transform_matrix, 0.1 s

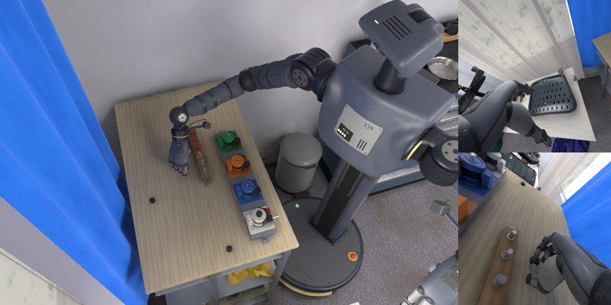R 444 -440 19, 0 0 -100, 68 73 0, 8, tips 18 30 106, 18 62 107, 7 43 71, -10 40 63, -21 39 56. L 380 360 399, 0 0 -100, -100 0 0, 96, tips 15 12 123, 21 -106 124, 4 -106 125, -13 -107 122, -28 -104 102. Base. Camera 809 235 1199, -38 -43 -82, -75 66 0
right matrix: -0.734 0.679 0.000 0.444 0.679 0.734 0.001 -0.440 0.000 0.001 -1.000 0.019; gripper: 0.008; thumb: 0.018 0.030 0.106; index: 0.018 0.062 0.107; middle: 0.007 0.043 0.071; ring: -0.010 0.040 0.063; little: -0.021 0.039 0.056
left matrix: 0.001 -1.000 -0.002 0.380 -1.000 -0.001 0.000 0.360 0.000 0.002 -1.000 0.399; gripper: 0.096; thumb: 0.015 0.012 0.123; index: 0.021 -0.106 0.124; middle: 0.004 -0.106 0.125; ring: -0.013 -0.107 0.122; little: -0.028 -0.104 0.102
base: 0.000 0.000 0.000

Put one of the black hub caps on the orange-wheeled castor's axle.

right matrix: -0.780 0.626 0.000 0.416 0.626 0.780 0.001 -0.418 0.001 0.001 -1.000 0.046; gripper: 0.000; thumb: 0.018 0.032 0.105; index: 0.018 0.058 0.106; middle: 0.007 0.043 0.068; ring: -0.010 0.040 0.060; little: -0.020 0.039 0.054
left matrix: 0.001 -1.000 -0.001 0.380 -1.000 -0.001 0.000 0.360 0.000 0.001 -1.000 0.400
